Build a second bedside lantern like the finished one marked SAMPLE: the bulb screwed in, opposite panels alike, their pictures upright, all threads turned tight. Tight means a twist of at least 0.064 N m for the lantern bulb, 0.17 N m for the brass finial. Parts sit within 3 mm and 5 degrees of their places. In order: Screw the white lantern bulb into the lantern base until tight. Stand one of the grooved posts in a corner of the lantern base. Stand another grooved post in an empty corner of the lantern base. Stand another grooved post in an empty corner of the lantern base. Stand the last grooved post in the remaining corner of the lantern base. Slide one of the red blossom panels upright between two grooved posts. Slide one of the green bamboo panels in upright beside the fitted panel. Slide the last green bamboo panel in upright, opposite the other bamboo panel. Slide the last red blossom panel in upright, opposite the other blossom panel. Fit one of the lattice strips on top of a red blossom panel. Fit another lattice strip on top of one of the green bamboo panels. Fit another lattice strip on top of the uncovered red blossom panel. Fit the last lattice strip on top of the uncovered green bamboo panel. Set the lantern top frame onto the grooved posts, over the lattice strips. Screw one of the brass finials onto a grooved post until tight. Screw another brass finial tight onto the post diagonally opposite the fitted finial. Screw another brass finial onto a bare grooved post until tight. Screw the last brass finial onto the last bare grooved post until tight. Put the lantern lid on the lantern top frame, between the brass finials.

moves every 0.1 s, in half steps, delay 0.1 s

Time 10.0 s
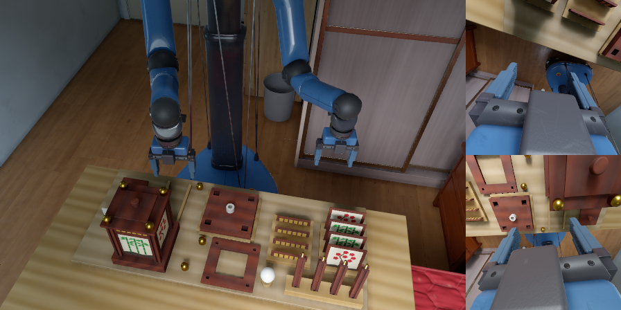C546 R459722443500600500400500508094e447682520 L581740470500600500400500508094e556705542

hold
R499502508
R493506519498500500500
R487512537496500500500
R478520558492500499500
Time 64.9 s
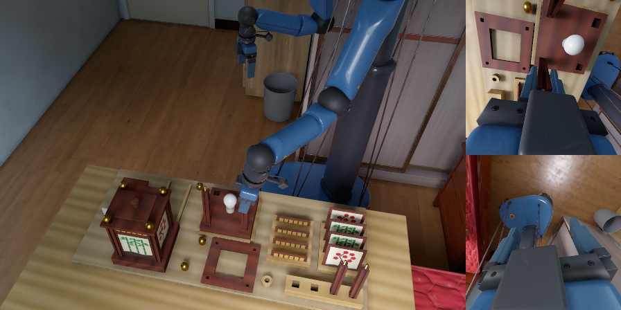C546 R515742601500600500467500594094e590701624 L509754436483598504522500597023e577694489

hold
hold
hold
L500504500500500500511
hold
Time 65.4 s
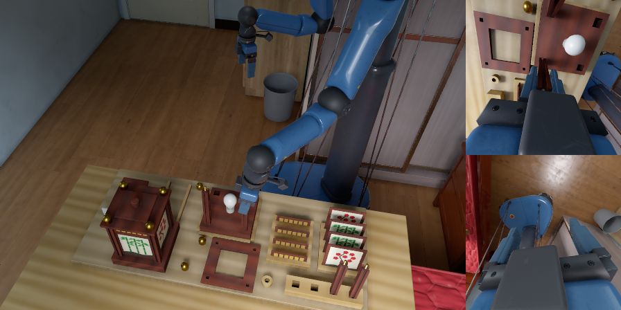C546 R515742601500600500467500594094e590701624 L509755436483598504522500597023e577694489

hold
hold
hold
hold
L500494500
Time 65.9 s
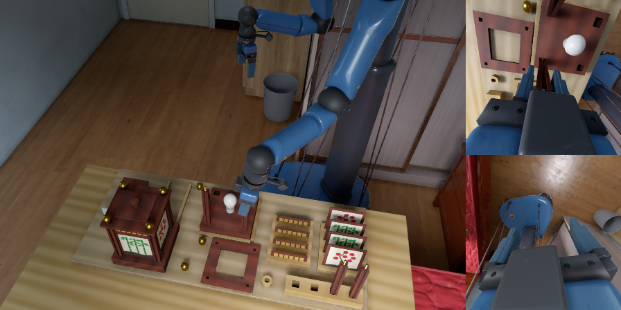C546 R515742601500600500467500594094e590701624 L509756436483598504522500597034e577694489

L500482500
L500466500
L502450501
L503440499
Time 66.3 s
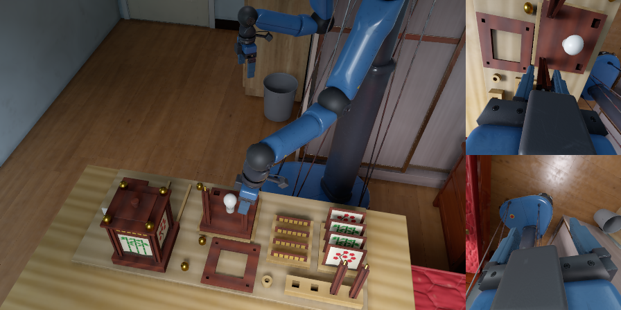C546 R515742601500600500467500594094e590701624 L509752436483598504522500597034e577694489

L505438498
L519446490
L539458480
L560474468
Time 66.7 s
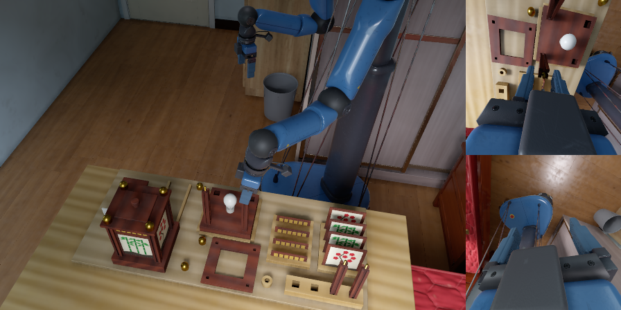C546 R515742601500600500467500594094e590701624 L511739435483598503522500597034e577694488

L577488457
L586496450
L586498444500498500500
L585498441
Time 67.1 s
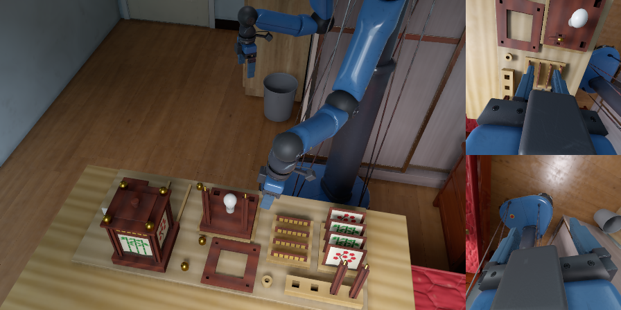C546 R515742601500600500467500594094e590701624 L527735426483598504522500597034e584695487

L582498438
L579498435
L576496431
L574496429
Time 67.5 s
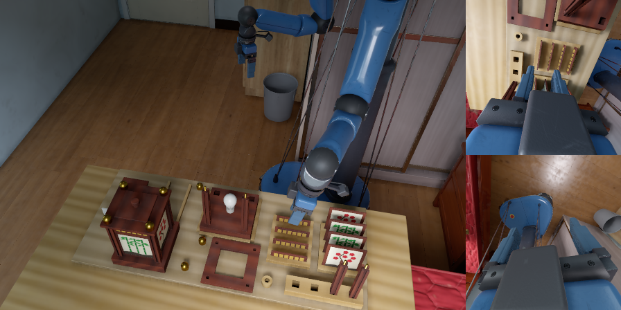C546 R515742601500600500467500594094e590701624 L545735412482598504522500598034e589694481

L572496428
L569496425
L566496424
L557500431
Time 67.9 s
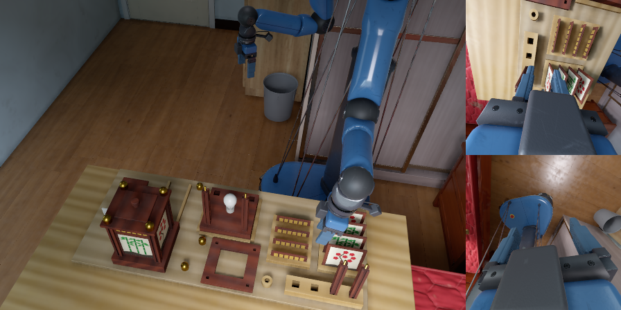C546 R515742601500600500467500594094e590701624 L561734396482598504522500598034e593689470

L546504444
L531510462
L515516482498498499500
L504516495
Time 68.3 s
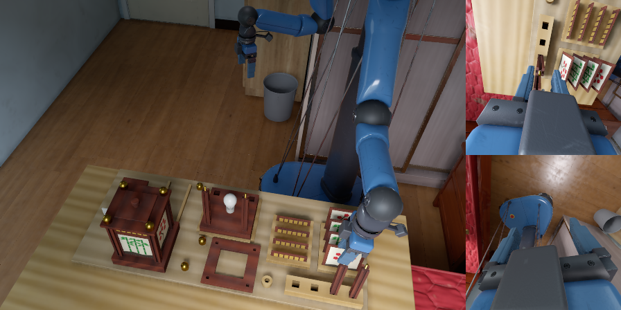C546 R515742601500600500467500594094e590701624 L572735383482598504522500598034e596683460

L500506500
L500500500
hold
hold
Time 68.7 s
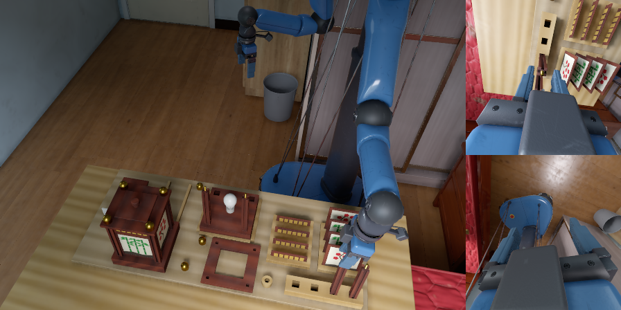C546 R515742601500600500467500594094e590701624 L572737383483598503521500598034e596683460

L500512500
L500526500
L500546500
L500562500
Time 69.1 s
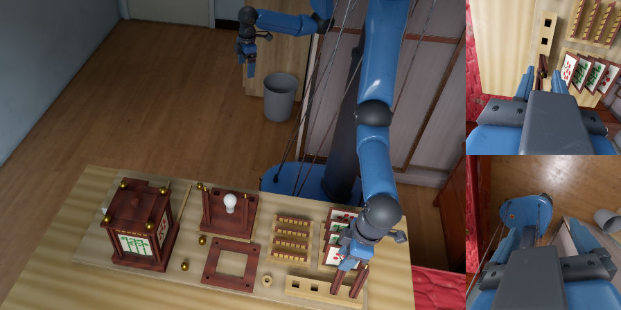C546 R515742601500600500467500594094e590701624 L572741383483598503521500598034e596683460

L502564501
L502556501500500500500
L500542500
L500528500
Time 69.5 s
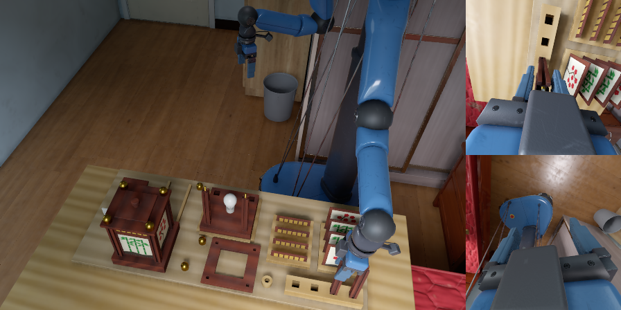C546 R515742601500600500467500594094e590701624 L573755383483598504521500598034e596682458

L502512501
L502502501
hold
L500500500501500498466
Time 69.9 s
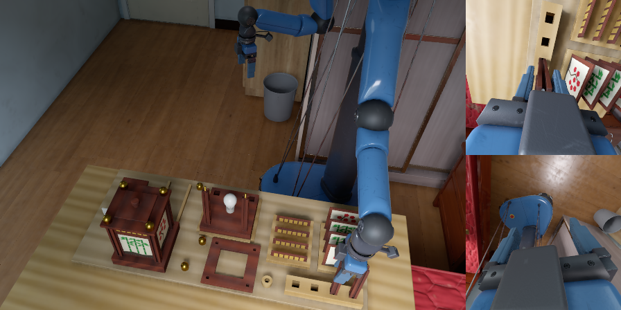C546 R515742601500600500467500594094e590701624 L573758383483598504521500598034e596681457

hold
L498498499500500500500
hold
hold
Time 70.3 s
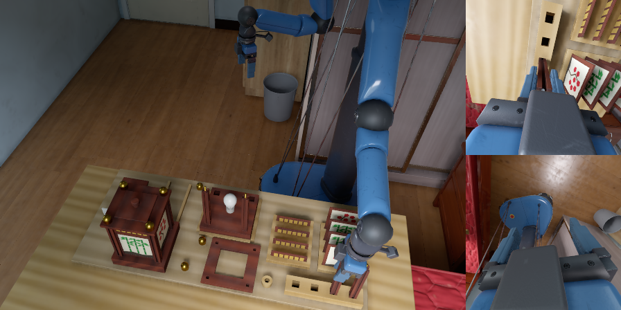C546 R515742601500600500467500594094e590701624 L573758383483599504521500598024e595681457

hold
L502498501
L500488500
L500472500
L499448502
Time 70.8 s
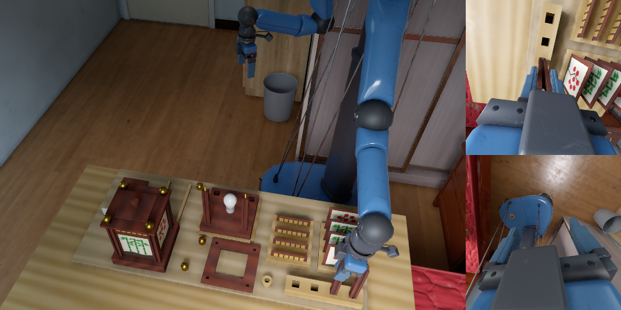C546 R515742601500600500467500594094e590701624 L573756383483599504521500598023e595681457

L497426508
L487416525
L476418544
L463440568
